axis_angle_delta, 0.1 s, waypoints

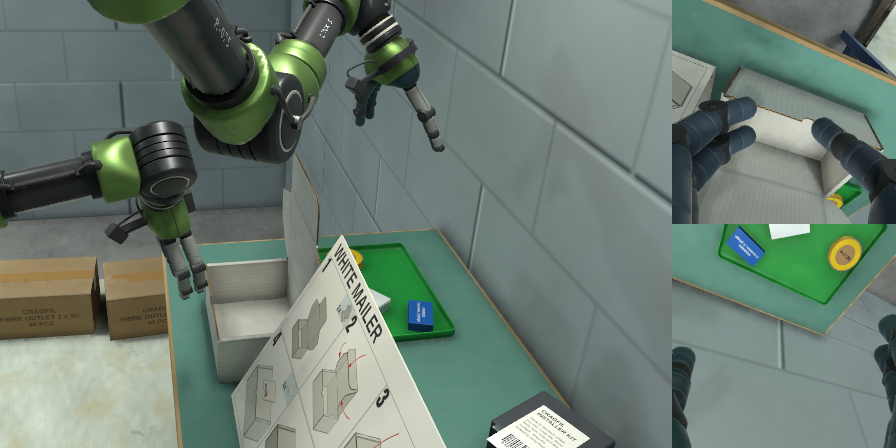R 721 -232 1162, 30 -9 -95, 32 95 1, 126, tips 0 -75 146, 12 74 147, -12 74 147. L 431 -25 976, 14 -14 -98, 56 83 -3, 39, tips 0 29 145, 12 -28 147, -12 -28 147. Base. Camera -344 -598 1585, 81 35 -47, 43 -90 6

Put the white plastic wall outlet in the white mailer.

right position: -0.2 -0.3 0.0; rotation: 0.86 -0.20 -0.46 0.3; thumb: 0.0 0.0 0.0; index: 0.0 0.0 0.0; middle: 0.0 0.0 0.0
left position: -0.1 -0.3 0.0; rotation: -0.04 0.34 0.94 0.3; gripper: 4.0; thumb: 0.0 0.0 0.0; index: 0.0 0.0 0.0; middle: 0.0 0.0 0.0
base: 1.8 0.6 -0.3
